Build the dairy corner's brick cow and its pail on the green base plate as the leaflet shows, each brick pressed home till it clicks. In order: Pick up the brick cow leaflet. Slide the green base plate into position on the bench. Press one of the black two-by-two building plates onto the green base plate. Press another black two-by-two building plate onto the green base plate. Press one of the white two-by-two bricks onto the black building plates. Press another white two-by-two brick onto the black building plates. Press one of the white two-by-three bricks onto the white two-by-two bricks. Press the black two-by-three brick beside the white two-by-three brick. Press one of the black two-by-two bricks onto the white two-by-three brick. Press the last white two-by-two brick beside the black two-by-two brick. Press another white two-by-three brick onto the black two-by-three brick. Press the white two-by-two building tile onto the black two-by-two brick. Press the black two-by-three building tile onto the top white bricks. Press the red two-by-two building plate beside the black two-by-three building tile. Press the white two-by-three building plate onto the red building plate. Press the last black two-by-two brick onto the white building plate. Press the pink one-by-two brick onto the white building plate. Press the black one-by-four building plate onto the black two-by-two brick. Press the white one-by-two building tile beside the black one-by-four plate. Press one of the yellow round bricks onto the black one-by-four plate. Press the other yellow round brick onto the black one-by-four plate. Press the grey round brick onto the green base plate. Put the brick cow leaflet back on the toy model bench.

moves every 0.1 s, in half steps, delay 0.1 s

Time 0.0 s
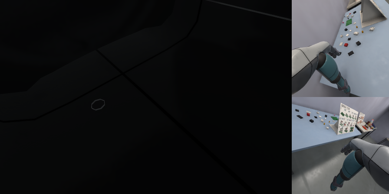C514 R486544307500600500533500594119t521486652i530630654m506630655e541521191 L369553404500600499468499405119t521513652i530370654m506370654e296565312

hold
R500494500 L500494500
R500482500e504474498 L500480500e502482499
R501466502502500499500e504450495 L501462502502500499500e502464499
R501448502e502438495 L501446502e502452499
R499442498e501442497 L500442500e503448501
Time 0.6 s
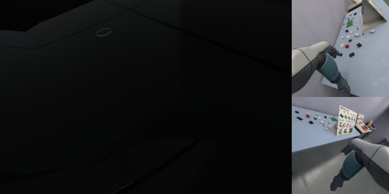C514 R487538308500600501533499594119t521486652i530630654m506630655e542515191 L370547404500600500468500405119t521513652i530370654m506370654e296561312

R500442500e498444496 L500440500502500499500e502446499
R500452500502500499500e497446495 L500450500e501448493
R500454500e496448493 L500452500e501448493
R500456500e496448493 L500454500e500448491
R500454500e494448494 L500454500e502446490
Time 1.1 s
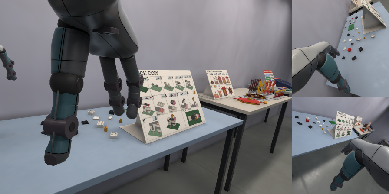C514 R486524308501600502533498594119t521486652i530630654m506630655e542501190 L370532404500600501468501405119t521513652i530370654m506370654e297547311

R500454500e494448492 L498454501e501446488
R500456500e493448490 L498456501e500446487
R499462498e493452490 L500464500e500448482
R500464500e490452490 L499468498e501450481
R500474500498500501500e489456488 L499478498e501452477
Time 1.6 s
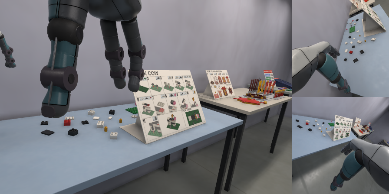C514 R486512308501600502533498594119t521486652i530630654m506630655e540487188 L370520404500600501468501405119t521513652i530370654m506370654e297532308

Re489464488 L499496498498500501500e502462474
R499508498496500502500 L499514498496500502500
L499516498
R498506501
L502486504
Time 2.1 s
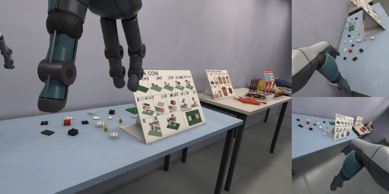C514 R486512307499600499533501594119t521486652i530630654m506630655e538480186 L369522403499600498467498405119t521513652i530370654m506370654e297525303

hold
hold
Le472480508
Le445458516
L498498501e432448518
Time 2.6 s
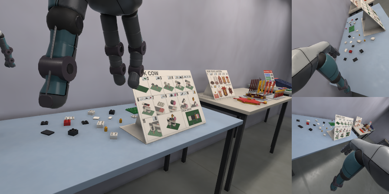C514 R486511307500600500533500594119t521486652i530630654m506630655e538480186 L370520404499600500468499405119t521514652i530370654m506370654e296524304

L497500499499500498500e435446519
Le439444517
L500496500e443440517
Le448438517
L499500498e451438515
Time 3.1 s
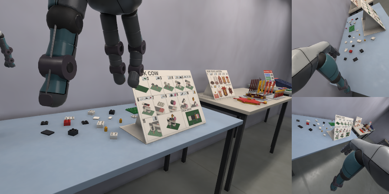C514 R486511307500600500533500594119t521486652i530630654m506630655e538480186 L370520404499600500468500405119t521514652i530370654m506370654e280509309

Le456438512
L498498501498500496500e461436512
L500498500e465436514
L499500498e468438512
Le472438511
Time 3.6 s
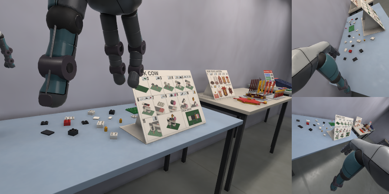C514 R486511307500600499533501594119t521486652i530630654m506630655e538480186 L370521404499600499467499405119t521514652i530370654m506370654e269493313

Le476436510
L499500498499498498500e480440509
L497502499e482442509
Le484440508
Le489442508
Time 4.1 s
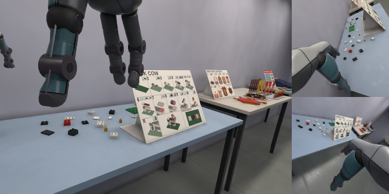C514 R486511307500600500533500594119t521486652i530630654m506630655e538480186 L369520404499600500468500405119t521514652i530370654m506370654e263477316

Le492446506
L500498500
L499500498
hold
hold
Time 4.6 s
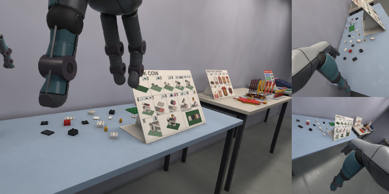C514 R486511307500600500533501594119t521486652i530630654m506630655e538480186 L369521404499600500468500405119t521514652i530370654m506370654e261467317

L481488494500506500500t500499500i500501500m500501500
L460480485500514500500t500496501i500504501m500505500
L439468478500522500500t500492501i500507501m500508500e440474464
L426464476499528498500t500490501i500510501m500510500e431470455
L424462477501532497500t500489500i500511500m500511500
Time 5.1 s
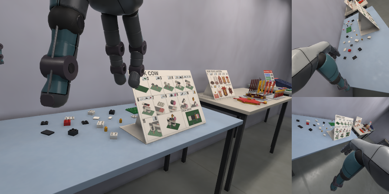C514 R486511308500600500533500594119t521486652i530630654m506630655e538480186 L360516401499600500457500410111t522507653i530377655m506376654e254464312

R500500500 L429464477501534497500t500490500i500510500m500511500
L431466478499534498500t500490500i500510500m500511500
L431464478499534498500t500489500i500510500m500511500
L429462477500534500500t500489500i500511500m500511500
L426462476500532500500t500489500i500510500m500511500
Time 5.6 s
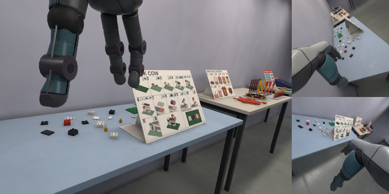C514 R486511308500600500533500594119t521486652i530630654m506630655e538480186 L341507395500600501431501427077t522491653i530394655m506394654e238458300

L434466478499526498500t500498500i500501500m500501500
L448476483497518499500t500487499i500508499m500504499
L470488491t500501500i500502500m500502500
L490496498t500498500i500504500m500505500
Lt500494500i500505500
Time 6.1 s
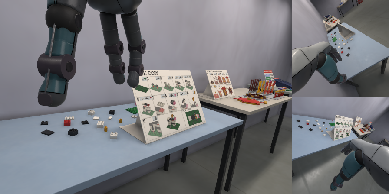C514 R486511307500600500533500594119t521486652i530630654m506630655e538480186 L328501390500600500420501440058t522481653i530403655m506402654e230455291

Lt501481497i500512498m500505499
Lt500501500i500500499m500501500
Lt499507500i500495500m500499500 B501499500
B503498501
Li500497501 B505496501
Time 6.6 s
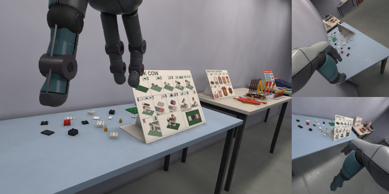C514 R486511307500600500533500594119t521486652i530630654m506630655e538480186 L328500390500600500420500440053t521478653i530405654m506404654e230455291

B507494502
B508492502
B510490503
B513489503
B515487503
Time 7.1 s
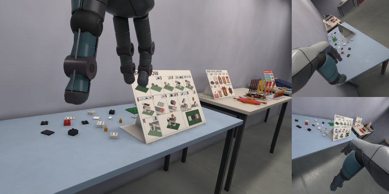C514 R491511311500600500532500595119t521486652i530630654m506630655e543480190 L332500393500600500421500439056t521481653i530404655m506404654e234455293

B516485504
B518484505
B520482505
B522480505
B523479506
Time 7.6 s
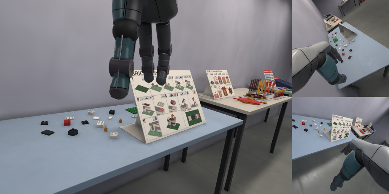C514 R500511319500600500530500595119t521486652i530630654m506630655e553480199 L340500398500600500422500438056t521481653i530404655m506404654e243455297

B525478506
B527476506
B529475507
B530473508
B532472508
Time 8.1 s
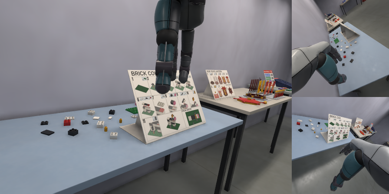C514 R513511332500600500528500596119t521486652i530630654m506630655e569480212 L351500407500600500423500436056t521481653i530404655m506404654e256455303

B533471508
B534470508
B536468509
B537467509
B538466509
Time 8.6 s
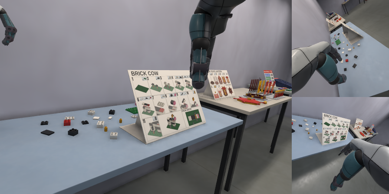C514 R530511348500600500525500597119t521486652i530630654m506630655e589480230 L366500418500600500425500434056t521481653i530404655m506404654e274455311

B539465509
B541464510
B542463510
B543463511
B543462511
